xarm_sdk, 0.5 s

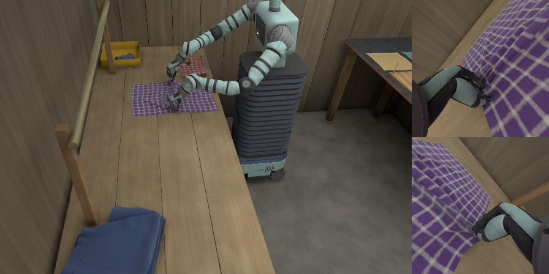R 613 -8 857, 0 0 -100, 100 -1 0, 0, tips 9 31 104, 17 37 104, 5 44 105. L 622 264 813, -1 -1 -100, -100 0 1, 12, tips 13 -24 105, 18 -56 105, 4 -42 105. Base. Camera 711 1752 1893, -14 -74 -66, -99 15 4
right.set_servo_cartesian([612.9, -8.0, 857.3, -179.9, -0.2, 89.5])
right.set_gripper_position(0)
right.move_thumb(8.7, 31.4, 104.2)
right.move_index(17.5, 37.5, 103.7)
right.move_middle(4.6, 44.0, 105.2)
left.set_servo_cartesian([622.0, 264.3, 812.9, 179.5, -0.4, -90.2])
left.set_gripper_position(128)
left.move_thumb(12.6, -24.1, 104.9)
left.move_index(17.7, -55.8, 105.1)
left.move_middle(3.5, -41.9, 105.2)
base.move(0.0, 0.0, 0.0)

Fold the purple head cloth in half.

right.set_servo_cartesian([613.6, -7.7, 856.8, -179.9, -0.2, 89.4])
right.move_thumb(18.5, 68.3, 81.7)
right.move_index(14.6, 16.6, 90.2)
right.move_middle(4.1, 30.5, 97.2)
left.set_servo_cartesian([621.2, 265.4, 807.5, 179.4, -0.4, -90.1])
left.set_gripper_position(0)
left.move_thumb(17.5, -63.4, 84.7)
left.move_index(16.6, -31.0, 94.9)
left.move_middle(4.5, -29.4, 97.6)
base.move(-0.1, -0.2, 0.0)
